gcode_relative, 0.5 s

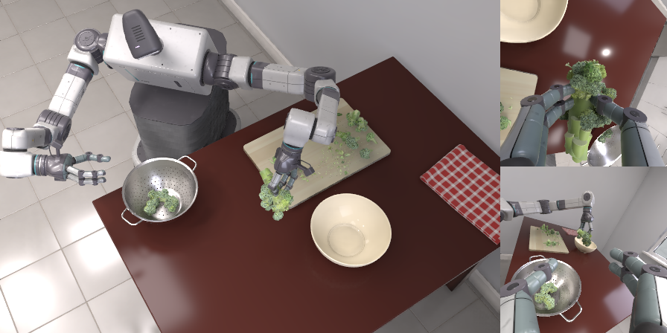R 736 43 326, -26 96 -10, 86 28 44, 77, tips 0 -48 145, 12 46 147, -12 46 147. L 639 533 234, 36 -10 -93, 81 -46 37, 15, tips 0 15 143, 12 -18 146, -12 -16 146. Camera 1453 614 1587, -54 -11 -83, -23 97 2

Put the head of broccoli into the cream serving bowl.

T2 G91 G1 X-12.6 Y98.5 Z-24.3 A20.1 B2.1 C1.0 S0.0
T2 M100 (index) 0.0 1.0 -1.1
